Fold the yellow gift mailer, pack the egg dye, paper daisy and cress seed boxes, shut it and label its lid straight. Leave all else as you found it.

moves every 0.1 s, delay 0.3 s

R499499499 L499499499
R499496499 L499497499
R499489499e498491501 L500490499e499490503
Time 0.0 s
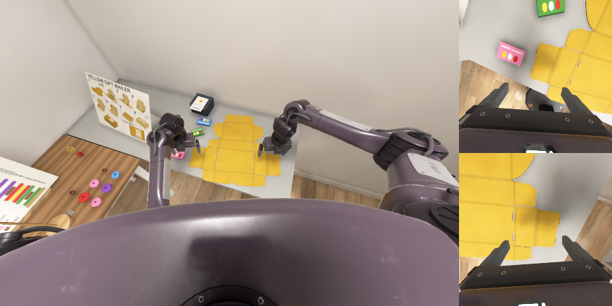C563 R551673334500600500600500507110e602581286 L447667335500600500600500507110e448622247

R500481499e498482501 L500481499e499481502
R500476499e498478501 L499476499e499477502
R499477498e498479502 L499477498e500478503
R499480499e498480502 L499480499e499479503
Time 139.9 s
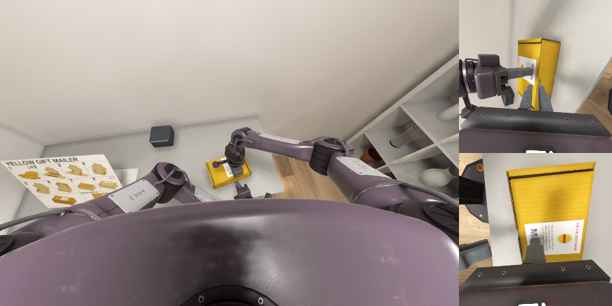C563 R505694319500600501464499593000e570599293 L508685301471557577520582446012e452607278

hold
hold
R500497499500500500540 L495497497500500500538
R501485500500500500540 L490495494
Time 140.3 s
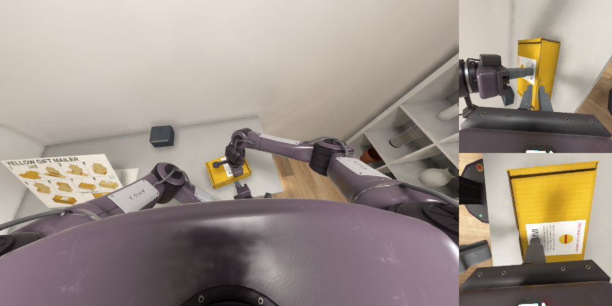C563 R505695320500600501464499593000e570599293 L508685301471557577520582446012e452607278

R507471502500500500540 L485493491
R516465502500500499540 L482491487
R529473503500500499537e526480506 L480490485e484492510
R539484505e533478502 L478490485e480493509
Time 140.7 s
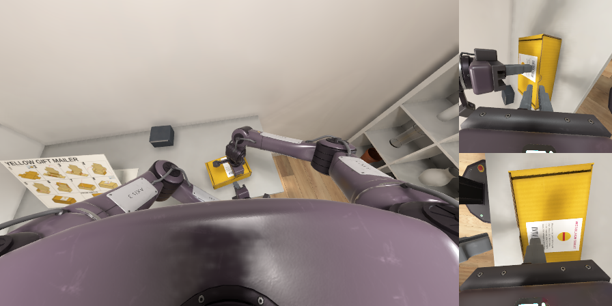C563 R506690319500600501464499593006e571598293 L505684299471558576520582446012e451606279

R543490507 L480491487e483494507
R541491507 L483492489e486495505
R533493505 L486494492e489496504
R522495502 L490496494e492498502
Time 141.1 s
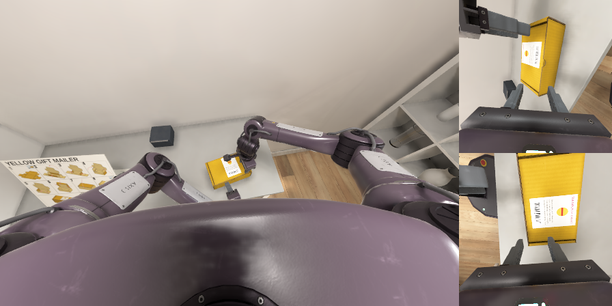C563 R520680321501600501464499593050e583591294 L496680293471557577520582446050e445602284

R510497501500500500500 L494498496
hold
hold
hold
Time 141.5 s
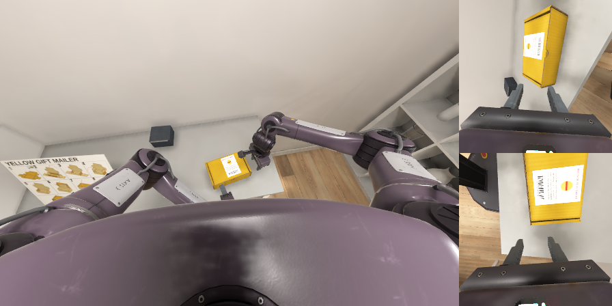C563 R532678323501600501464500593050e593586290 L491678290471557576520582446050e440601286

hold
hold
hold
R499498498
hold
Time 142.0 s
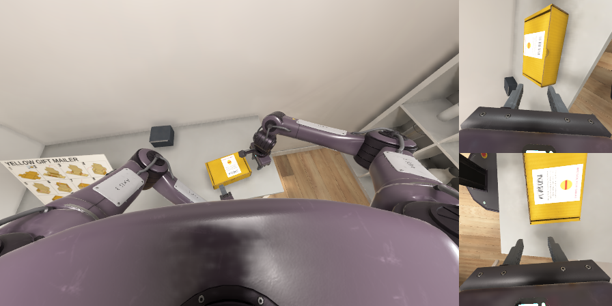C563 R533678323500600501464500593050e594586290 L491678290471557576520582446050e440601286

hold
hold
hold
hold
hold
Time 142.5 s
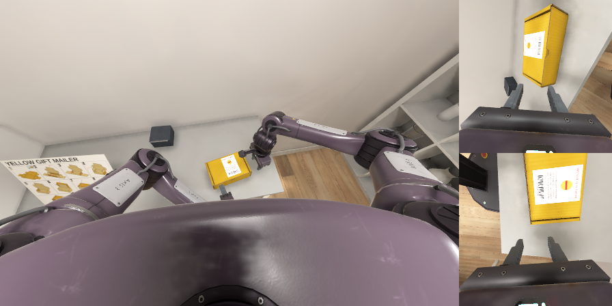C563 R532677323500600501464500593050e594586290 L491678290471557576520582446050e440601286

hold
hold
hold
hold
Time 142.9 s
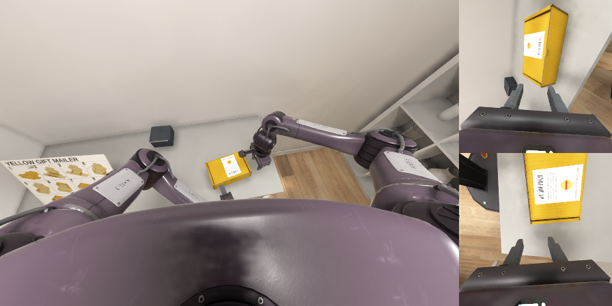C563 R532677323500600501464500593050e594586290 L491678290471557576520582446050e440601286

hold
hold
hold
hold
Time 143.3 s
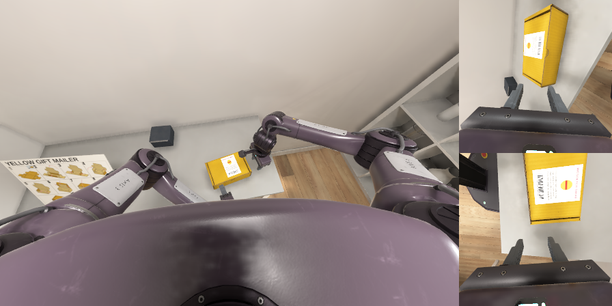C563 R532677323500600501464500593050e594586290 L491678290471557576520582446050e440601286

done
